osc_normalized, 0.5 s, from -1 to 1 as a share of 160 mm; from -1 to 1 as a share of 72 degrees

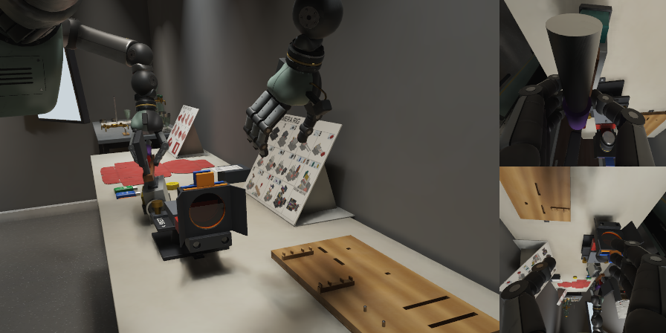R 456 -354 278, 0 47 -88, -100 0 0, 80, tips 0 -50 145, 23 48 147, 0 48 147, -23 48 146. L 386 224 156, -12 -28 -95, 92 -40 1, 19, tips 0 18 144, 23 -19 146, 0 -19 147, -23 -15 146. Base. Camera -4 -1038 406, 48 85 -21, 86 -50 -5

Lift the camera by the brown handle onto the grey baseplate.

[0.000, 0.000, 0.000, 0.000, 0.000, 0.000, -0.27, 0.000, 0.000, 0.000, 0.000, 0.000, 0.000, 0.000, 0.000, 0.000, 0.000, 0.000, 0.000, 0.075, 0.040, -0.035, -0.033, 0.053, 0.003, 0.93, 0.000, 0.000, 0.000, 0.000, 0.000, 0.000, 0.000, 0.000, 0.000, 0.000, 0.000, 0.000, 0.000, 0.000, 0.000]
